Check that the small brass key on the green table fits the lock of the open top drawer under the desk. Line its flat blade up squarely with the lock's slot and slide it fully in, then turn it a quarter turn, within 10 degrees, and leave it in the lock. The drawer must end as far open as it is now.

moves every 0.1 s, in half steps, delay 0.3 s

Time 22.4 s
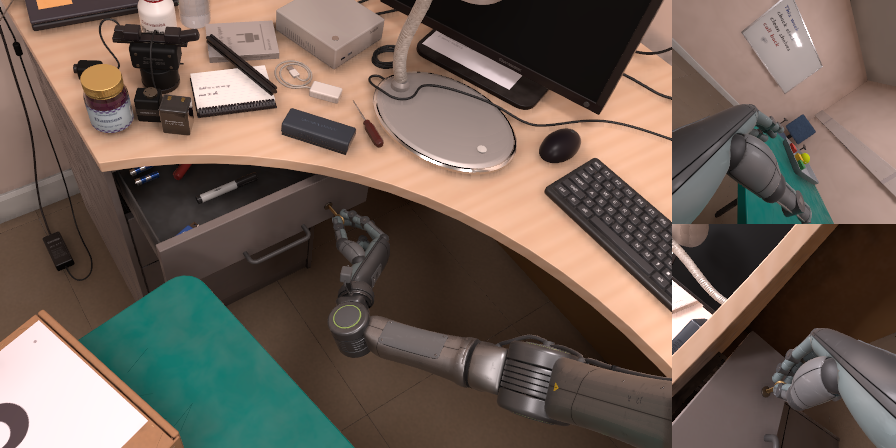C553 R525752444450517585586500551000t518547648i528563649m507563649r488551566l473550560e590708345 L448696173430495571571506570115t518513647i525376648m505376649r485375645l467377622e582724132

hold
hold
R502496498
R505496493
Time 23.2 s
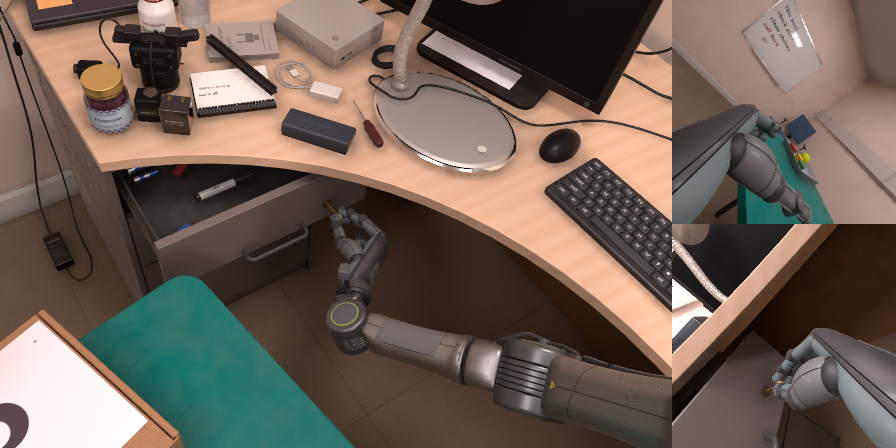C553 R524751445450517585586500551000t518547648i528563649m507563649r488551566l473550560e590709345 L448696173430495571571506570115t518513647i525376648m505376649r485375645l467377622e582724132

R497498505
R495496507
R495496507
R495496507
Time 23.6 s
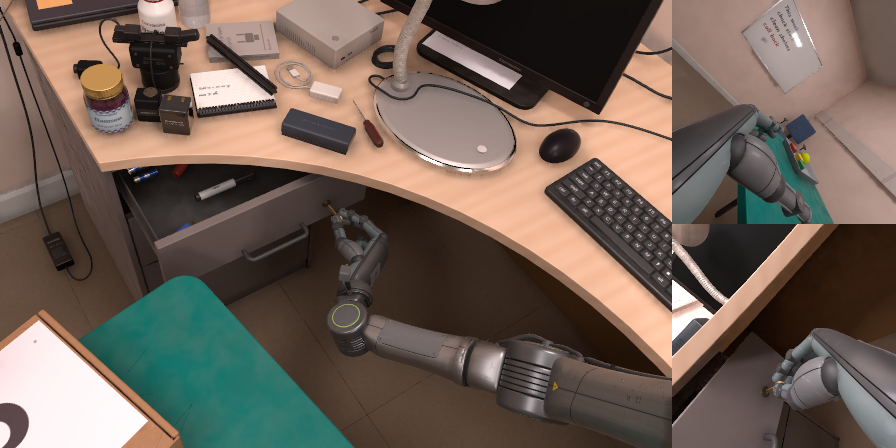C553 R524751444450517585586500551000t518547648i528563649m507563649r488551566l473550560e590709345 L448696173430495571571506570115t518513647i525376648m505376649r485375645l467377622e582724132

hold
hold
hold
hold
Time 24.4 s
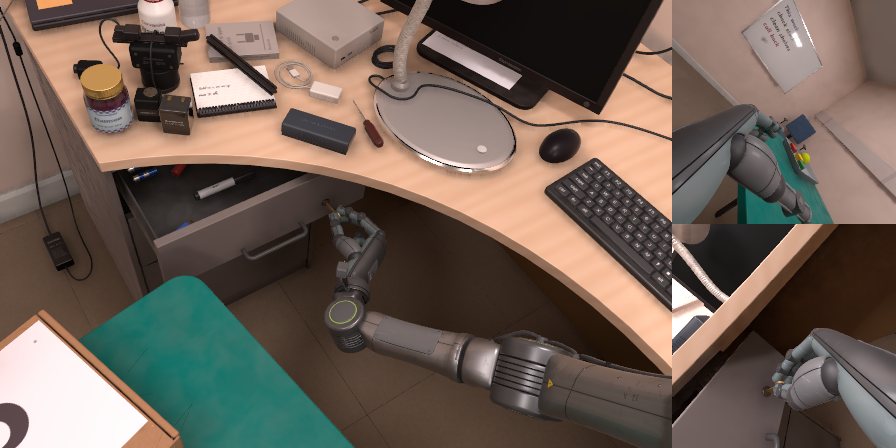C553 R523751446450517585586500551000t518547648i528563649m507563649r488551566l473550560e588708346 L448696173430495571571506570115t518513647i525376648m505376649r485375645l467377622e582724132

hold
R501496496
R498496500
R496498503
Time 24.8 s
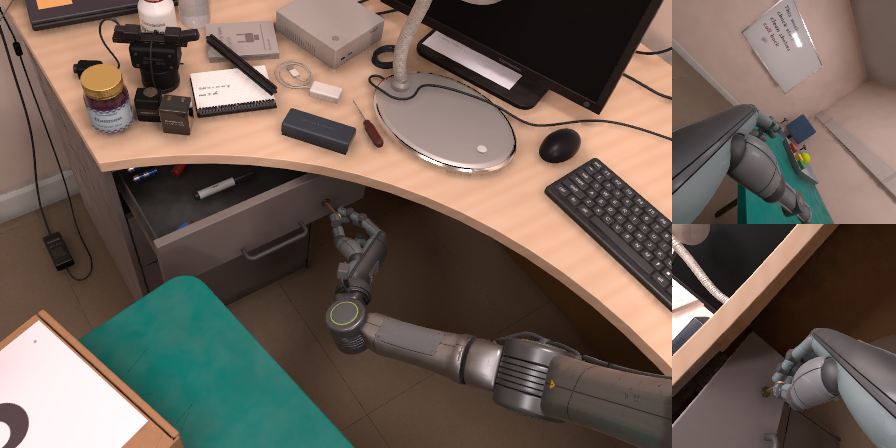C553 R524751445450517585586500551000t518547648i528563649m507563649r488551566l473550560e590708345 L448696173430495571571506570115t518513647i525376648m505376649r485375645l467377622e582724132

R495498505
R495496507
R496496509
hold
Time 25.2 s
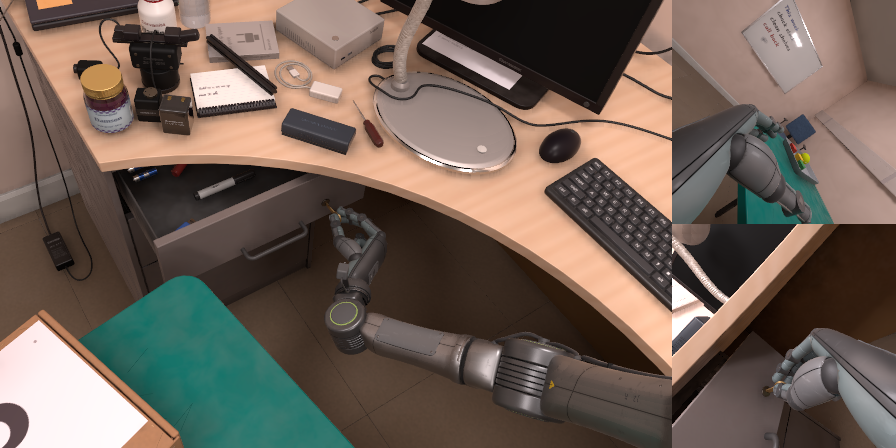C553 R523751445450517585586500551000t518547648i528563649m507563649r488551566l473550560e588708345 L448696173430495571571506570115t518513647i525376648m505376649r485375645l467377622e582724132

hold
hold
hold
R504496497
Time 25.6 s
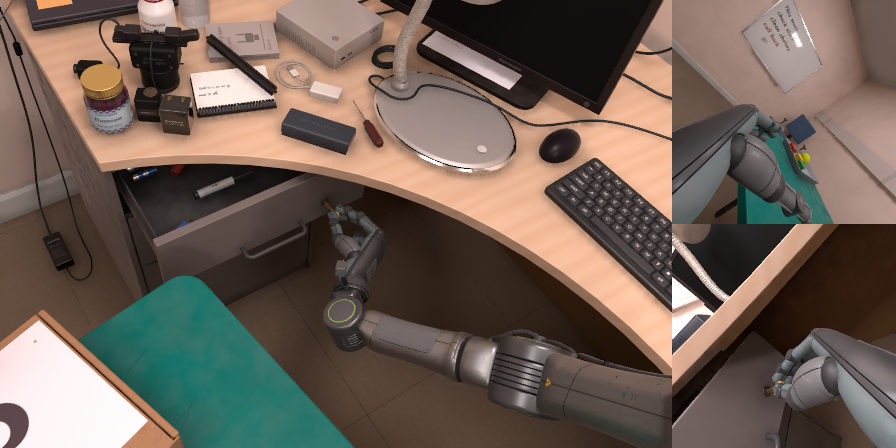C553 R523751446450517585586500551000t518547648i528563649m507563649r488551566l473550560e587707346 L448696173430495571571506570115t518513647i525376648m505376649r485375645l467377622e582724132

R505496493
R507496493
R506496491
R505496497
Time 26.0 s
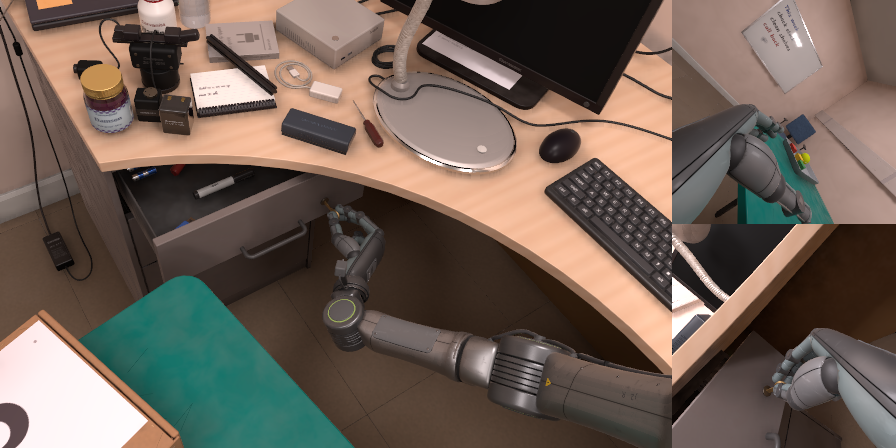C553 R523751446450517585586500551000t518547648i528563649m507563649r488551566l473550560e588707346 L448696173430495571571506570115t518513647i525376648m505376649r485375645l467377622e582724132

R500496500
R497496505
R495496505
R497498507
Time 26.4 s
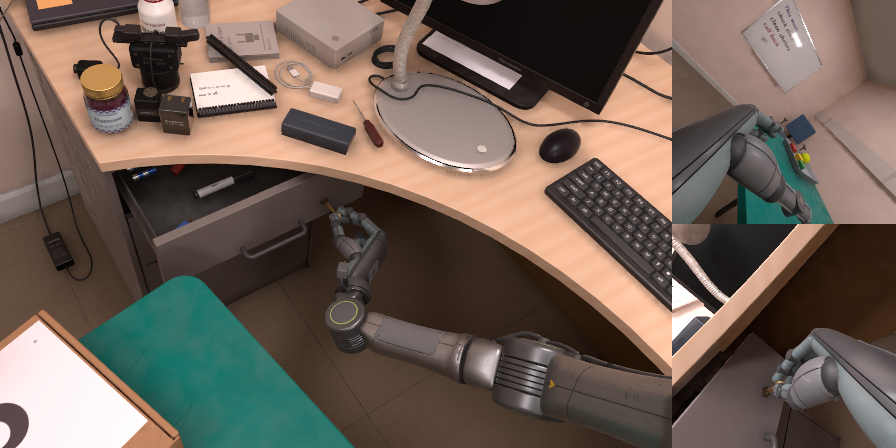C553 R524751445450517585586500551000t518547648i528563649m507563649r488551566l473550560e589708346 L448696173430495571571506570115t518513647i525376648m505376649r485375645l467377622e582724132

R497498507
hold
hold
hold
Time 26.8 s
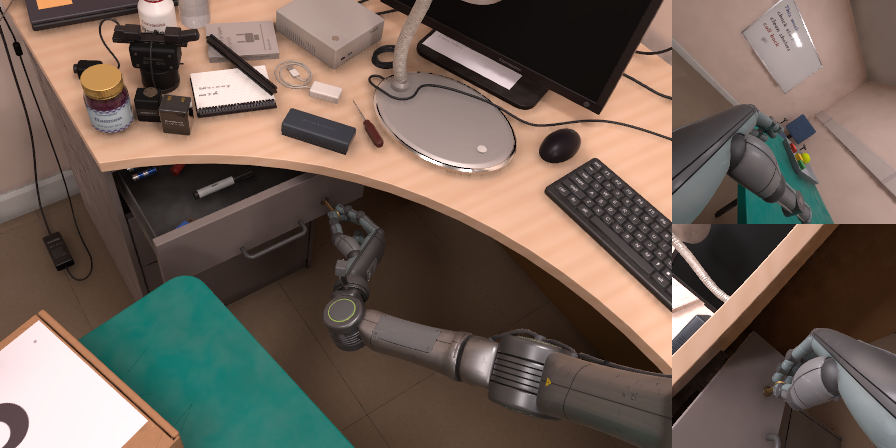C553 R523751447450517585586500551000t518547648i528563649m507563649r488551566l473550560e587707346 L448696173430495571571506570115t518513647i525376648m505376649r485375645l467377622e582724132

R497496505
R492496510
R491496514
R492496512
R496496509
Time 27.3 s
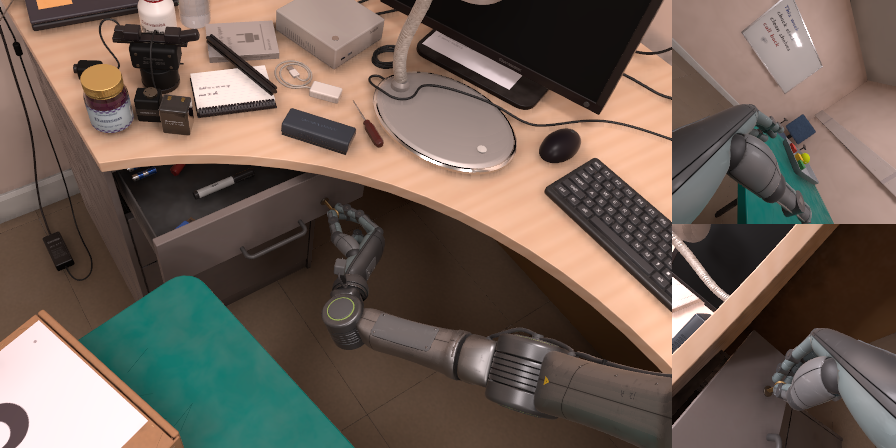C553 R522751447450517585586500551000t518547648i528563649m507563649r488551566l473550560e585706346 L448696173430495571571506570115t518513647i525376648m505376649r485375645l467377622e582724132

hold
hold
hold
Rt501515495i498493498m500494497
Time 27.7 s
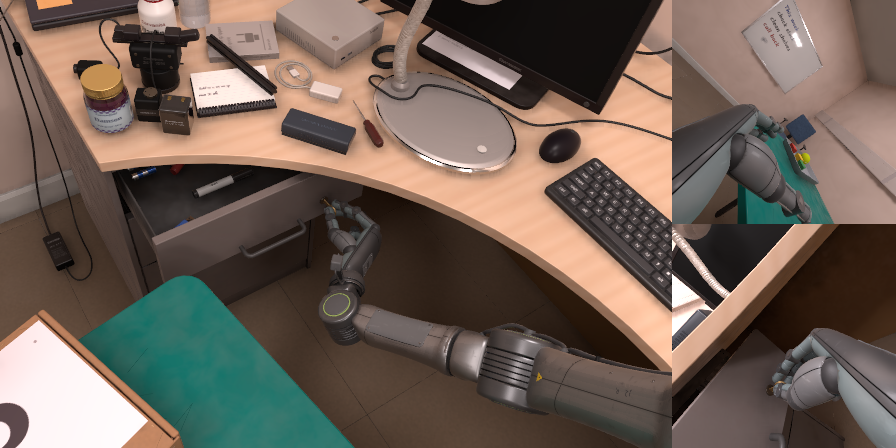C553 R521751449450517585586500551000t518547648i528563649m507563649r488551566l473550560e582705347 L448696173430495571571506570115t518513647i525376648m505376649r485375645l467377622e582724132

Rt500505498i499498499m500498499
Rt500499500i500501500m500501500
hold
Ri500501500m500501500
Rt500499500i500501500m500501500
Rt500497500i500503500m500503500
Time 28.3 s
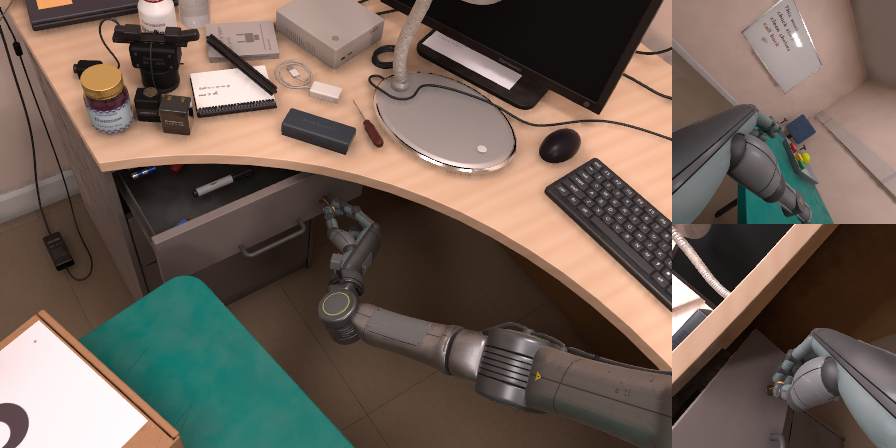C553 R521751449450517585586500551000t518545648i528564649m507564649r488551566l473550560e582705347 L448696173430495571571506570115t518513647i525376648m505376649r485375645l467377622e582724132

R502496498t500493500i500507500m500508500r500498503l501498502
Rt500491500i500509500m500510500r500497504l501499504
Rt500494500m500507500r500498508l501498507
Ri500504500r500499507
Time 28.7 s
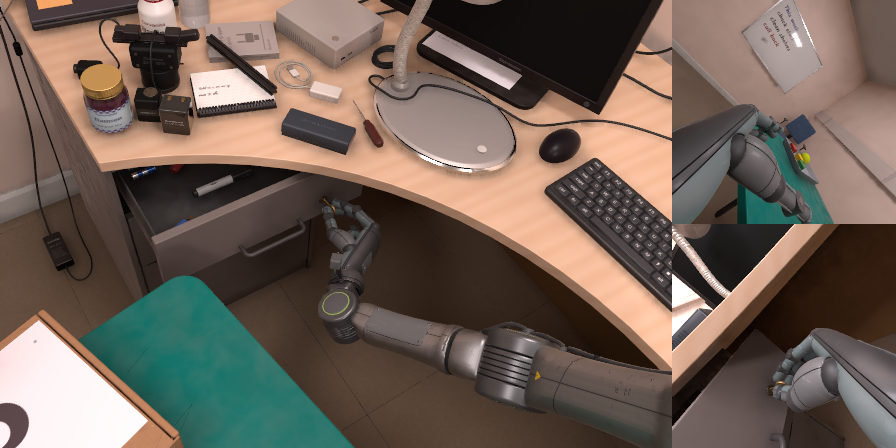C553 R521751450450517585586500551004t517543648i528566649m507566649r488551566l473550560e582705347 L448696173430495571571506570115t518513647i525376648m505376649r485375645l467377622e583724132

Rr500499504
Rr500500502l500500502
Rr500500503l500500502
R503496495
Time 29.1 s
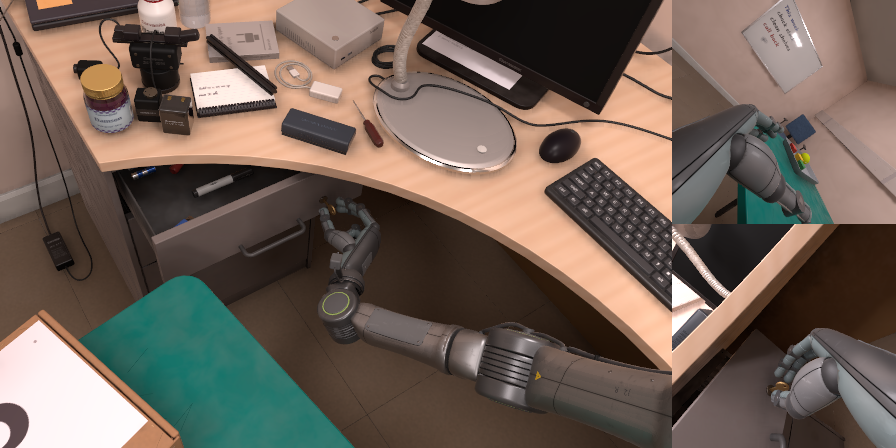C553 R521751449450517585586500551020t517537648i528574649m507574649r488549575l474547567e582705347 L448696173430495571571506570115t518513647i525376648m505376649r485375645l467377622e583724132

R508496488l501500502
R517498476
R530498457
R537496443l500499501
R531496453
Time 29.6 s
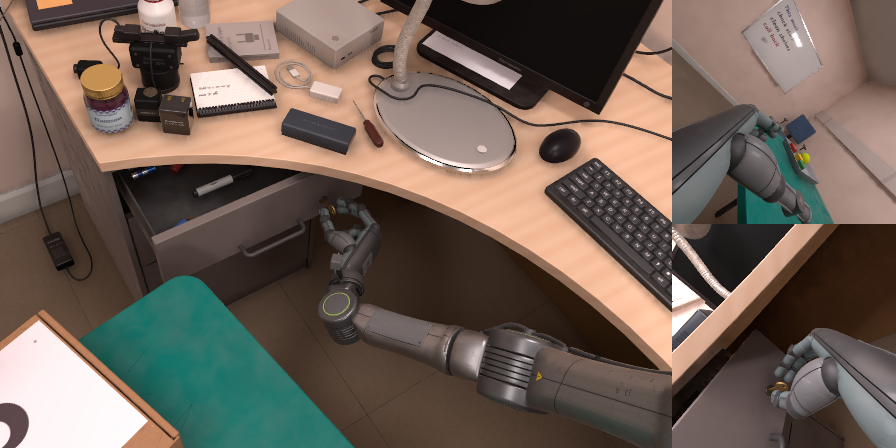C553 R521751448450517585586500551020t518536648i528574649m507574649r488548578l474547570e585706347 L448696173430495571571506570115t518513647i525376648m505376649r485375645l467377622e582724132

hold
hold
hold
hold
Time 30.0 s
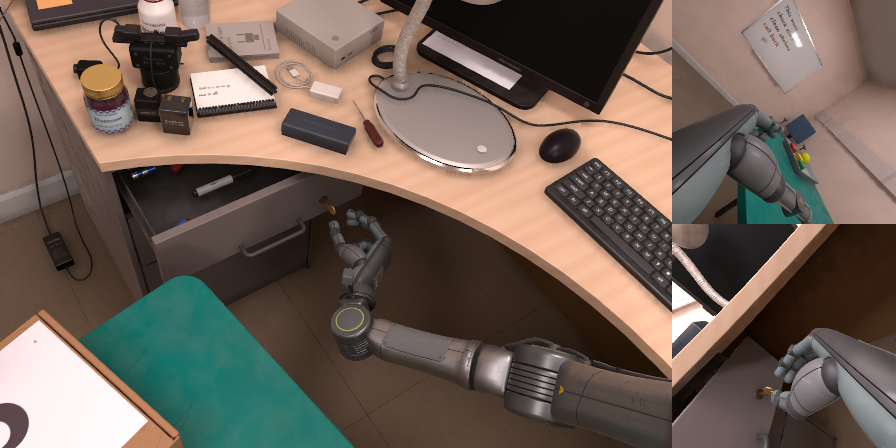C553 R527751440450517585586501551020t518536648i528574649m507574649r488548578l474546571e596711343 L448696173430495571571506570115t518513647i525376648m505376649r485375645l467377622e583724132

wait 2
Rt500499500i500503501
Rt500489502i499515503m499491493
Rt500471503i496532503m499478472
Rt500459500i492541499m500477452
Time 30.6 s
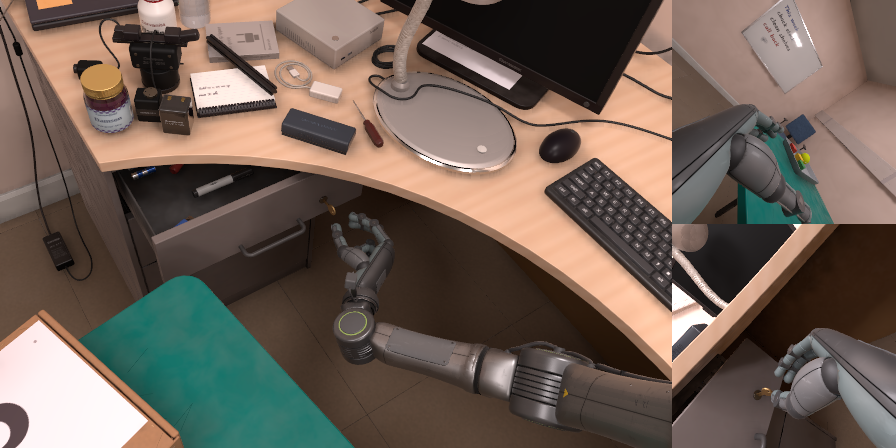C553 R527751440450517585586500551020t518536648i528574649m507574649r488548578l474546571e596711343 L448696173430495571571506570115t518513647i525376648m505376649r485375645l467377622e582724132

Rt501462497i493534496m501490454
Ri494519496m501498472
Rm501499489
Rt500497499i498502499m500500493
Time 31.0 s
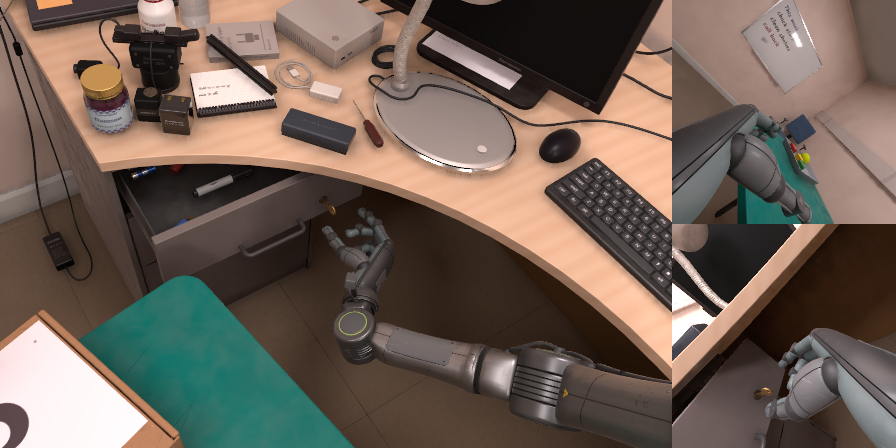C553 R527751440450517585586500551059t517504650i523612651m506550610r488548578l474546571e596711343 L448696173430495571571506570115t518513647i525376648m505376649r485375645l467377622e582724132

hold
R500504492502492491500t499506501i499497501
R498518482509478474500t500509501i500494501
R492528471514464458500t500512501i500491501
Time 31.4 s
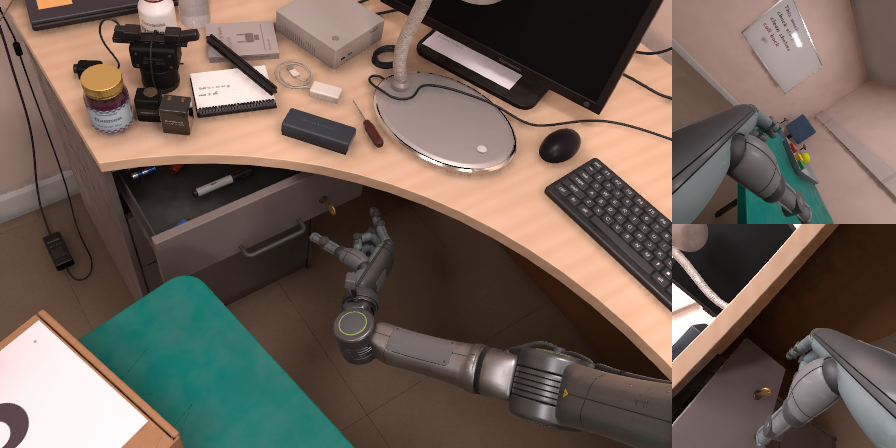C553 R527751440450517585586500551081t518488647i518622649m507551590r488548578l474546571e596711343 L448696173430495571571506570115t518513647i525376648m505376649r485375645l467377622e582724132

R481528467519454451500t500511500i500490500
R468524462518450449500t500511500
R457518460520450451500t500511500
R446510456521450453500t500505500i500498499
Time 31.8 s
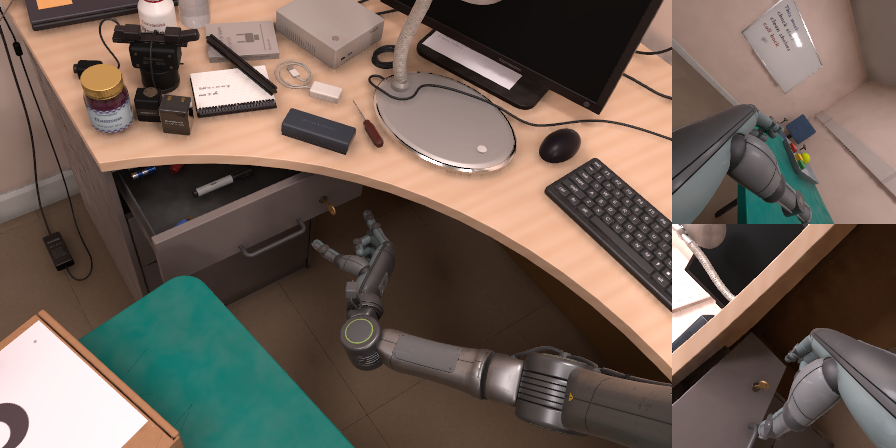C553 R525754437442522578577484562065t518498648i518610651m507552588r488548578l474546571e601713341 L448696173430495571571506570115t518513647i525376648m505376649r485375645l467377622e582724132

R438504456521448453500t500504500i500494499
R431498453523448454500i500497500
R427492454525448454500i500497500
R425488452526448456500t500502500i500497500
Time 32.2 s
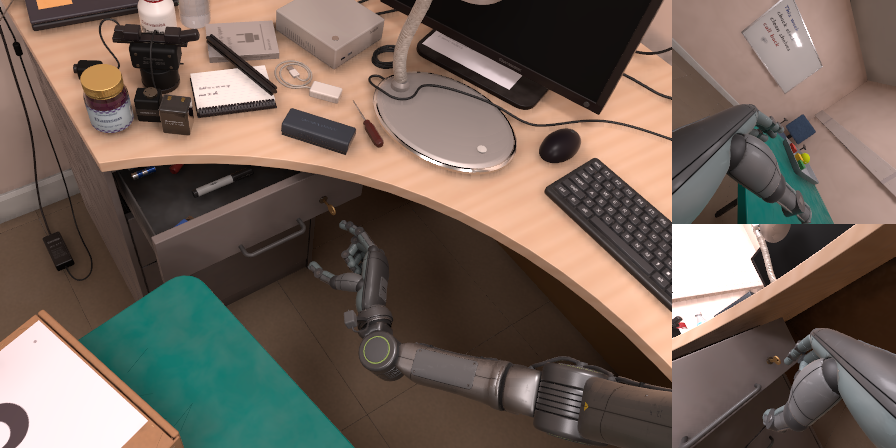C553 R517758430429533562547457577052t518509648i518607650m507552588r488548578l474546571e606715339 L448696173430495571571506570115t518513647i525376648m505376649r485375645l467377622e582724132

R423484453528448456500t500515499i501483499m500500498r500500498l501501498
R423482455530448455500t499500500i500499500m501500500r500500501l501500500
R426478456531450455500t500497500i500502500m500500501
R430474459531452455500t500492500
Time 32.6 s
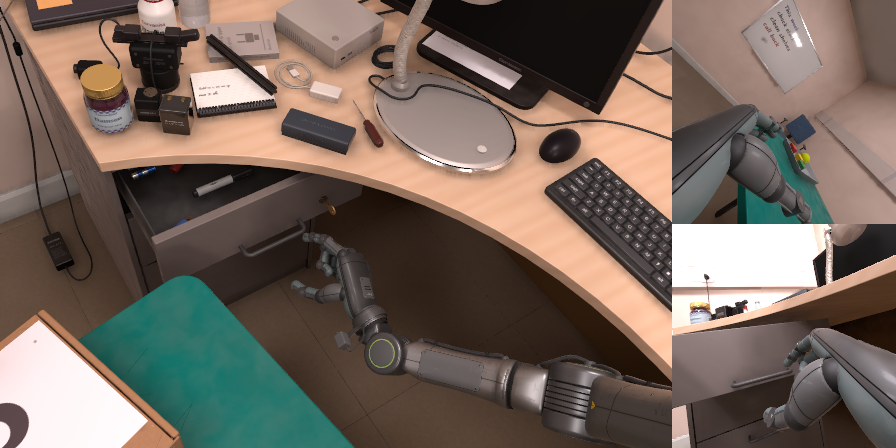C553 R503758421423546545509437577048t518511648i518601649m507552588r488548578l474546571e608714341 L448696173430495571571506570115t518513647i525376648m505376649r485375645l467377622e582724132

R435474462534454456500
R443472469536454456500i500501500
R450472476537456453500
R458472482537460453500
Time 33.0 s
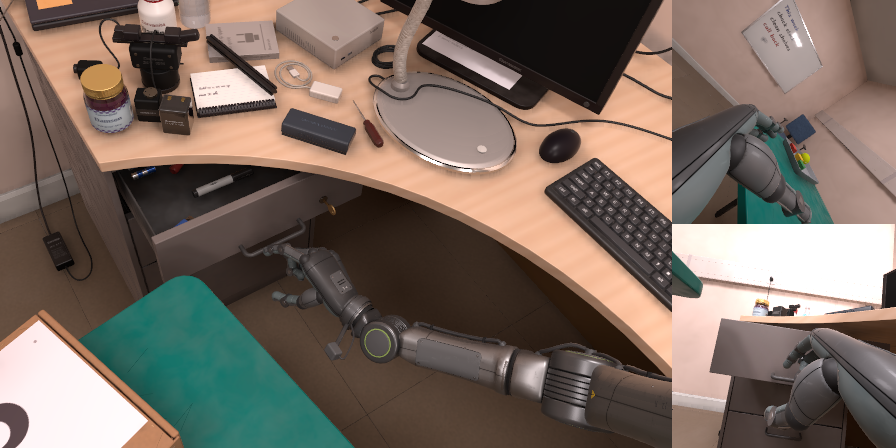C553 R491756413427559533469427561047t518511648i518600649m507552589r488548579l475546571e607711345 L448696173430495571571506570115t518513647i525376648m505376649r485375645l467377622e582724132

R467472488539462453500
R479474496539466451500
R489476506541468451500
R501478516540472449500
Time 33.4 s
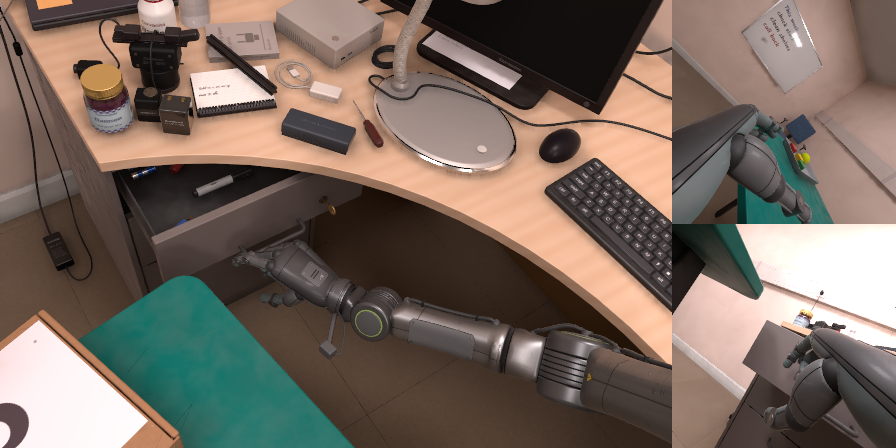C553 R482753409437571531437430533048t518511648i518601649m507552589r488548579l475546571e605707351 L448696173430495571571506570115t518513647i525376648m505376649r485375645l467377622e582724132

R513480526542476448500
R528482537542480446500
R541486549542484444500
R555488558541488442500
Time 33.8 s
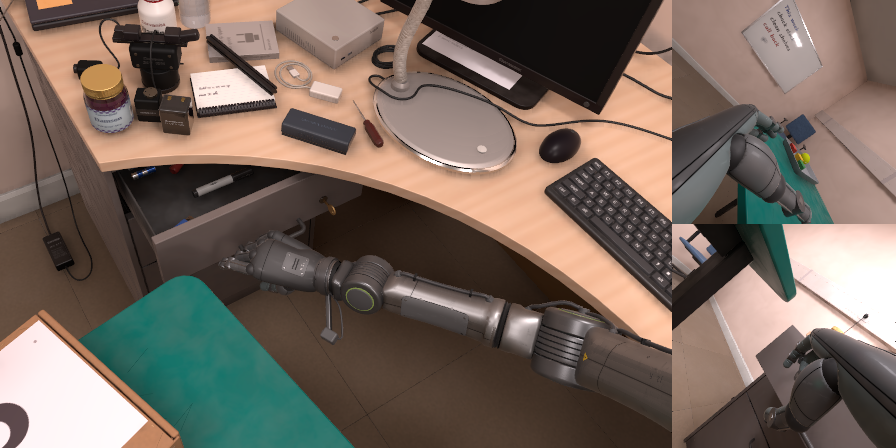C553 R481750411454579540414448504048t518511648i518601649m507552589r488548579l475546571e604702358 L448696173430495571571506570115t518513647i525376648m505376649r485375645l467377622e583724132

R567490566539492443500
R580492573539496443500
R591494575537500443500
R592494569532502446500
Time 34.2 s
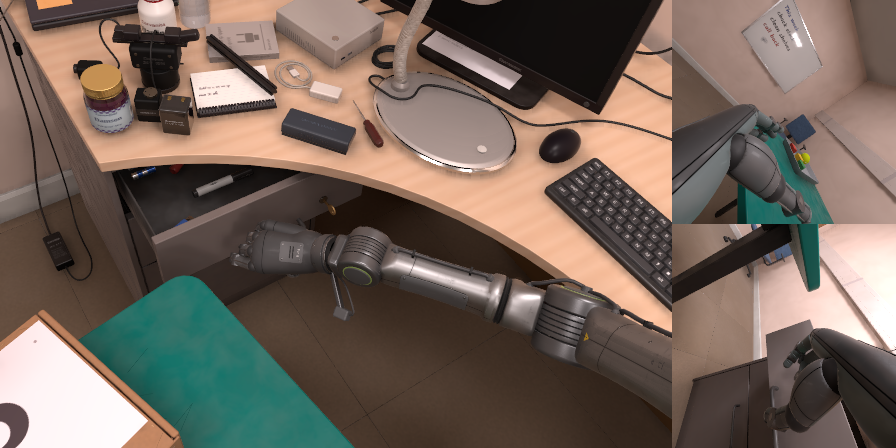C553 R489749421476579557403481485048t518511648i518601649m507552589r488548579l475546571e604697364 L448696173430495571571506570115t518513647i525376648m505376649r485375645l467377622e583724132

R579494555526504458500
R557494537516504470500
R530496518509504484500
hold
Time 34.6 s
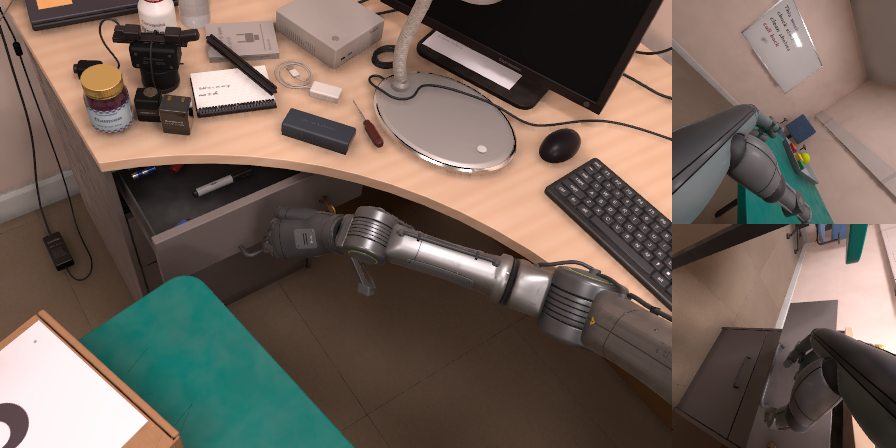C553 R506748435500569573403517484048t518511648i518601649m507552589r488548579l475546571e607693368 L448696173430495571571506570115t518513647i525376648m505376649r485375645l467377622e583724132

R502496500
hold
hold
R502498498 L502496498
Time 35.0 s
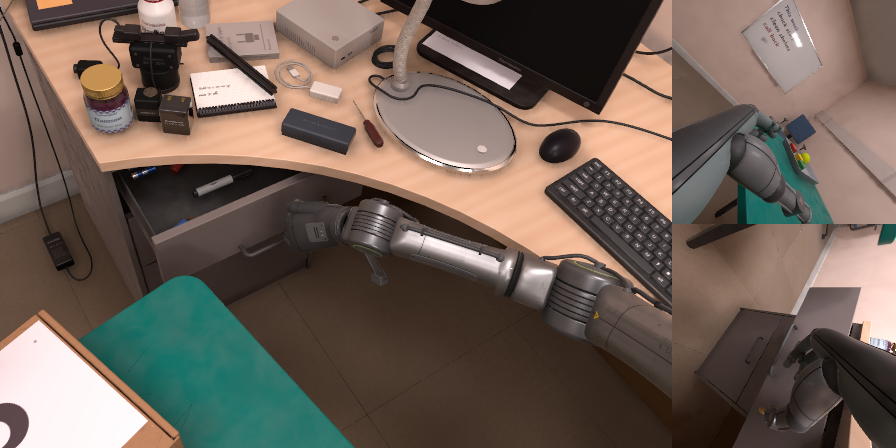C553 R511747438508564576405528487048t518511648i518601649m507552589r488548579l475546571e607692368 L448696173430495571571506570115t518513647i525376648m505376649r485375645l467377622e582724132

Re495496495 L502490498e498492502
Re492490491 L502480498e498482502
Re489482488 L502470500e498470502
Re487476484 L502462500e498462502
R500498498e484474483 L502458498e498458502
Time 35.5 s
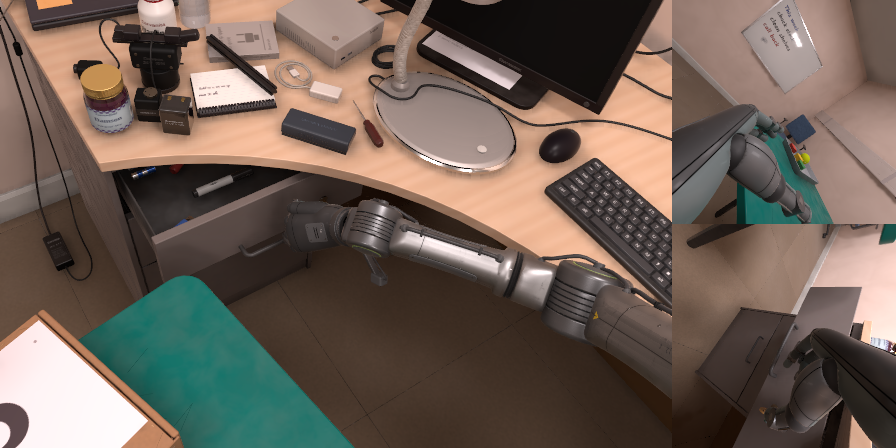C553 R511747438508564576405528487048t518511648i518601649m507552589r488548579l475546571e607692368 L448695173430495571571506570115t518513647i525376648m505376649r485375645l467377622e582723132

Re484472483 L502458498e498458500
Re485474485 L502462498e498462500
R502496498e487478488 L502468498e498468500
Re492486491 L502478498e498478500
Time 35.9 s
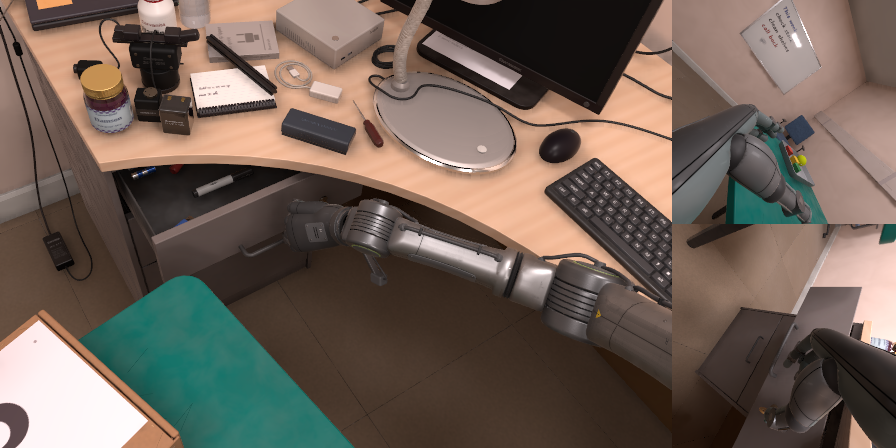C553 R511747439508564576405528487048t518511648i518601649m507552589r488548579l475546571e604687365 L448688173430495571571506570115t518513647i525376648m505376649r485375645l467377622e582716132

hold
hold
hold
R498510509
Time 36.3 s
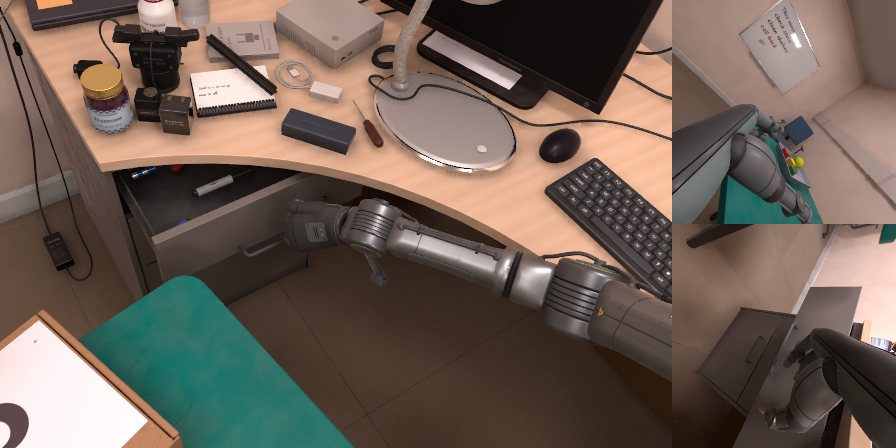C553 R511747438508564576405528487048t518511648i518601649m507552589r488548579l475546571e603684364 L448684173430495571571506570115t518513647i525376648m505376649r485375645l467377622e583712132

R496524519
R496532519
R497528513500498500500
R500518508498494500500
R502506508496488501500
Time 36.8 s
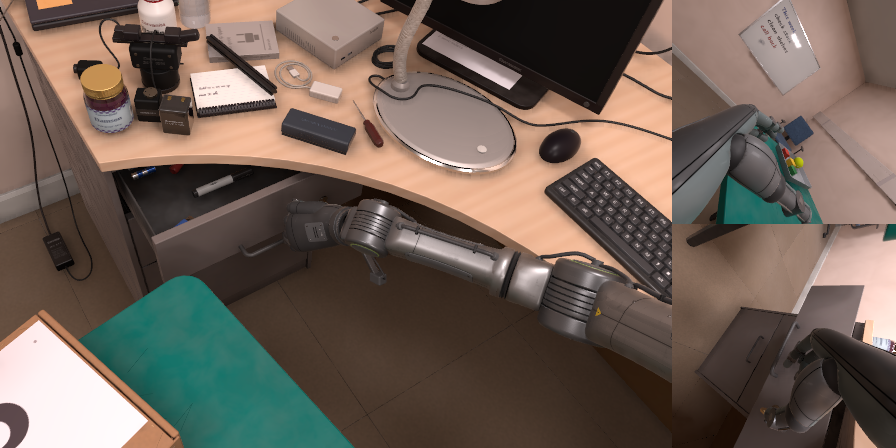C553 R511750441508564576405528487048t518511648i518601649m507552589r488548579l475546571e599684363 L448684173430495571571506570115t518513647i525376648m505376649r485375645l467377622e583712132

R504500507494482499500
R504498507493478497500
R504498507495476495500
R502496508494476493500
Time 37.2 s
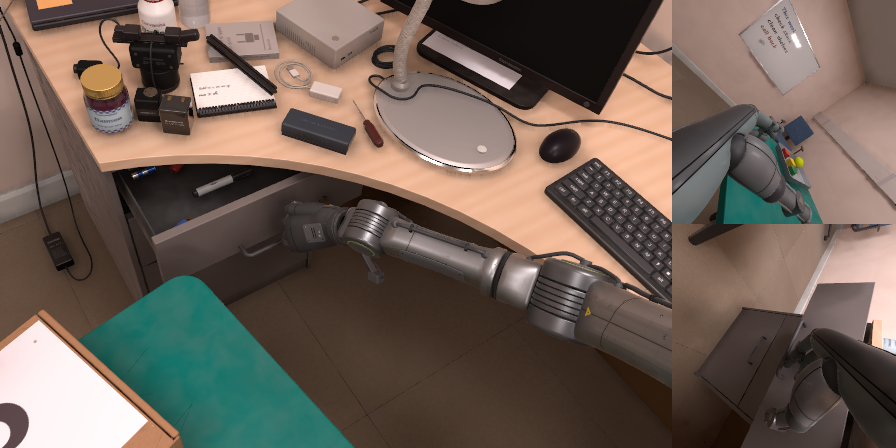C553 R510754443505565576405527483048t518511648i518601649m507552589r488548579l475546571e598683364 L448684173430495571571506570115t518513647i525376648m505376649r485375645l467377622e583712132

R502498508496480491500t495501500
R503498505496482491500t494501500i502499500
R503500504498486490500t492501500
R504500501498486492500t490501500i504498500
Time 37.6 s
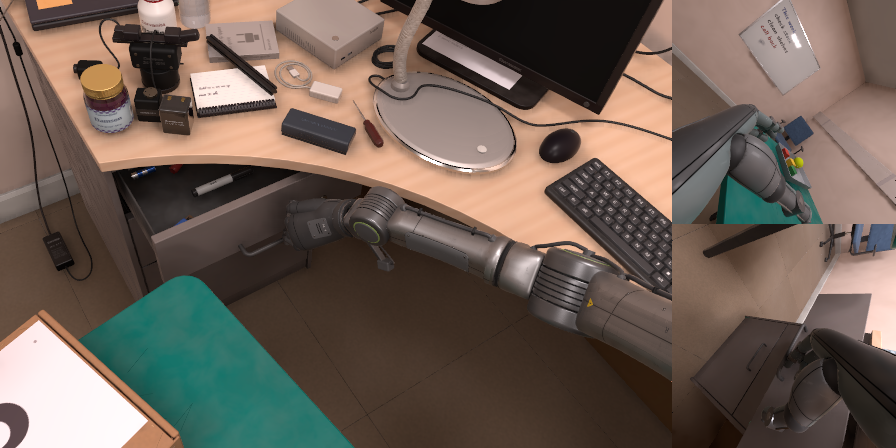C553 R510753444497567574409529470049t524510648i516601649m507552589r488548579l475546571e597680367 L448684173430495571571505570115t518513647i525376648m505376649r485375645l467377622e583712132

R504500501500488492500t488501500i505498500
R504500499500490492500t486501500
Rt483501500i506498501
Rt481501500
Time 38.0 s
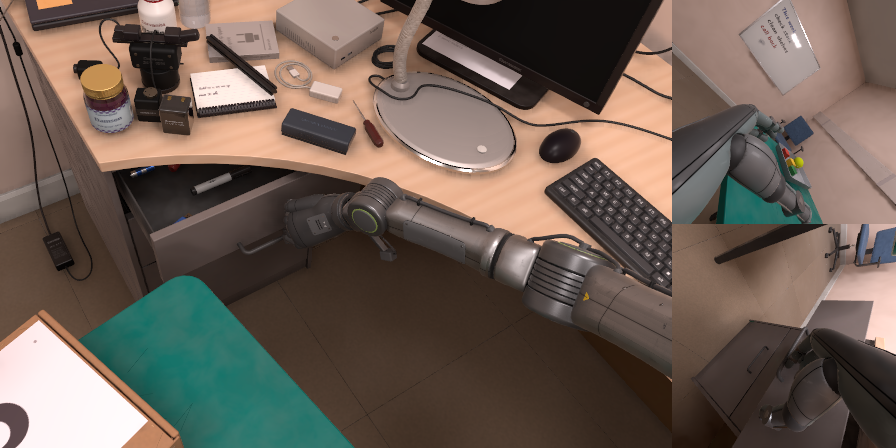C553 R509753444496568573412532466048t527511648i515601649m507552589r488548579l475546571e595679367 L448684173430495571571505570115t518513647i525376648m505376649r485375645l467377622e583712132

R506502499i506497501
Rt482500499i507497501
Rt486499498
hold
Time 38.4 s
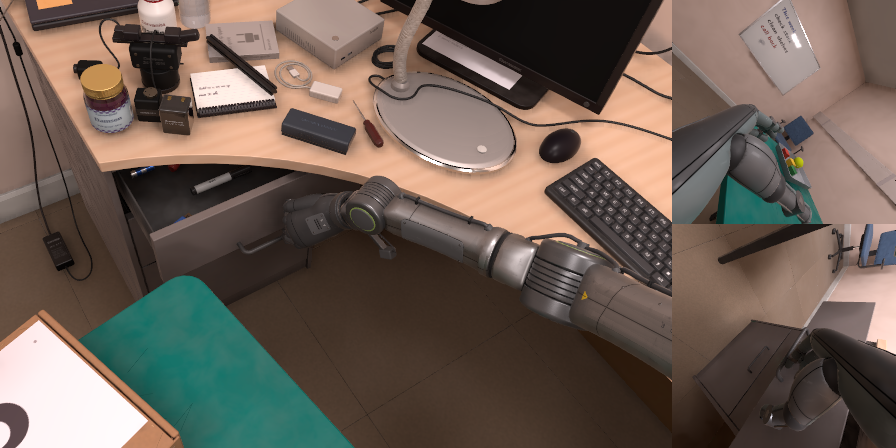C553 R509752444497567574413534465047t523512648i516601649m507552589r488548579l475546571e595679367 L448684173430495571571505570115t518513647i525376648m505376649r485375645l467377622e583712132

R509504496499498496500i506497500
R509506492502510500500
R508506488504520501500i506497500
R507506484507526503500i506497500
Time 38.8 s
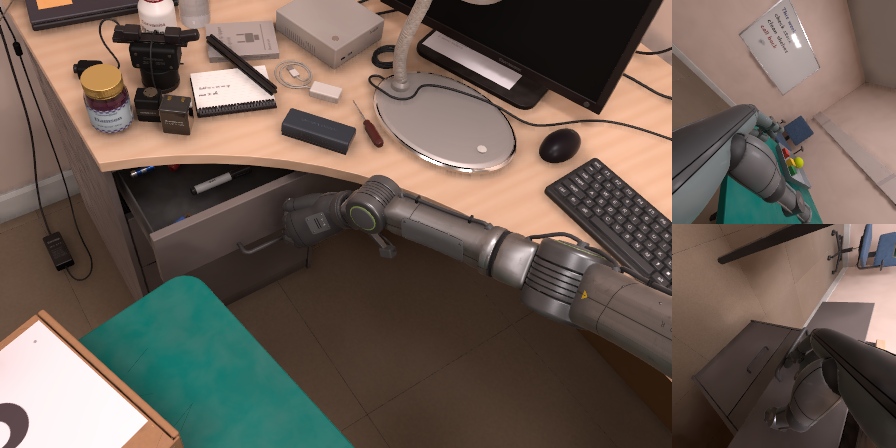C553 R509752445496567574413533465047t518511648i517601649m507552589r488548579l475546571e595679368 L448684173430495571571506570115t518513647i525376648m505376649r485375645l467377622e583712132

R509508482507526503500
R510506481507518503500t508499501
R514506481t512499502i503500501
R516506480t511500501i502500501
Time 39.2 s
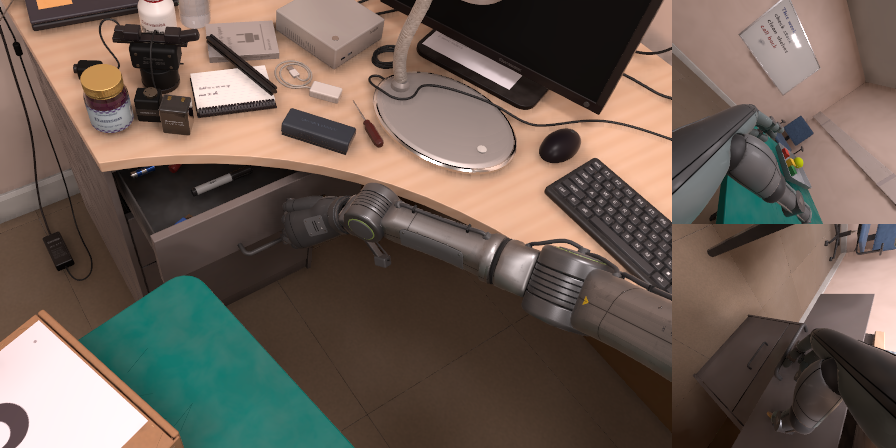C553 R509752443504566575408531477047t505511647i521599649m507552589r488548579l475546571e596682365 L448684173430495571571506570115t518513647i525376648m505376649r485375645l467377622e583712132

R516506480
R516506480
R515504483501502496500i501500500
R512500487
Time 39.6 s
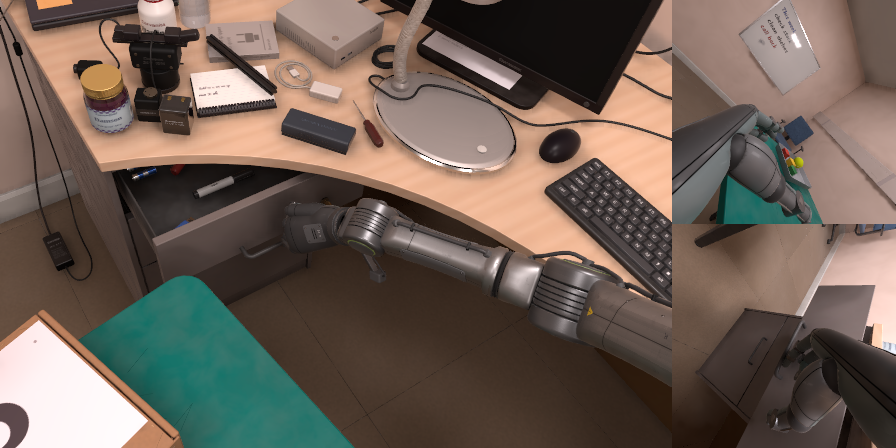C553 R511752441507564577406530483048t517511648i521600649m507552589r488548579l475546571e600684363 L448684173430495571571506570115t518513647i525376648m505376649r485375645l467377622e583712132

R509492492i500501500
R507478493i499500500
R511472494502502500500
R520476496509510506500i498499500
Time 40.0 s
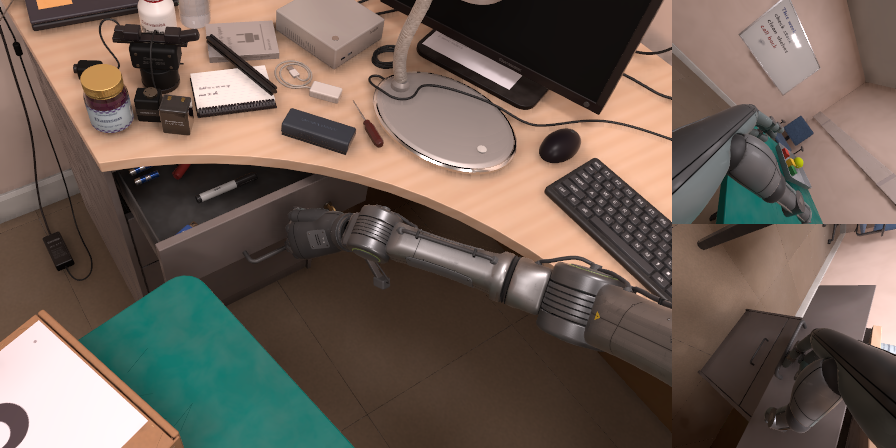C553 R512752438508564577406530484047t518511648i520600649m507552589r488548579l475546571e602685363 L448684173430495571571506570115t518513647i525376648m505376649r485375645l467377622e583712132

R527488501517518511500
R529496502524522516500
R529498502526524515500
R529498502526524517500
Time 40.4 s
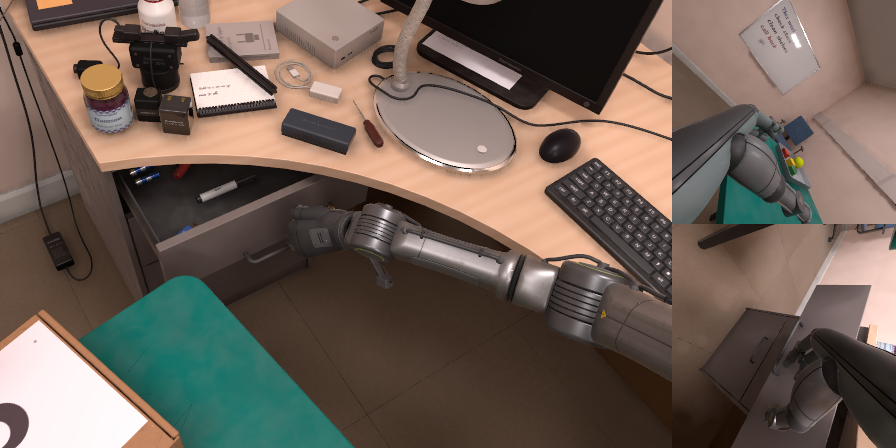C553 R515749438510562578405530488047t517511648i519600649m507552589r488548579l475546571e607686362 L448684173430495571571506570115t518513647i525376648m505376649r485375645l467377622e583712132

R529496502526524517500
R529498502526524517500
R529498502526524515500
R529498502528524515500
